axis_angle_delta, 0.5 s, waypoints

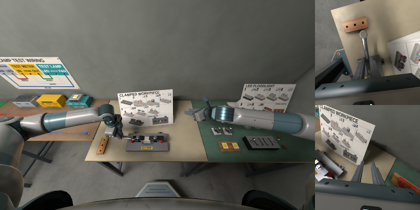R 579 -212 227, 62 35 -70, 50 -87 0, 28. L 456 251 117, 0 0 -100, 100 -9 0, 17. Base. Head 0 48. Camera 134 0 792, 67 0 -75, 0 -100 0

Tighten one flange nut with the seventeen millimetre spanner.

right position: 0.0 0.0 0.0
left position: 0.2 -0.8 0.0; gripper: 0.0
base: 0.0 0.0 0.0
